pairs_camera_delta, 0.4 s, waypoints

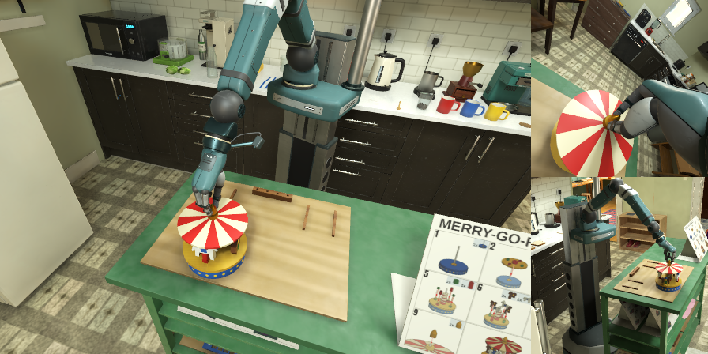R -128 73 657, -4 80 60, -43 53 -73, 4, tips 15 33 124, 16 58 126, 7 45 63. Base. Camera 1543, 5 -80 -60

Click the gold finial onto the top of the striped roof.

position x=+0 y=+6 z=+5 grip=-4 thumb thumb_x=+5 thumb_y=+33 thumb_z=-15 index index_x=+6 index_y=-33 index_z=-17 middle middle_x=+0 middle_y=+0 middle_z=+0 | base forward=+1 left=+0 turn_left=+0.0
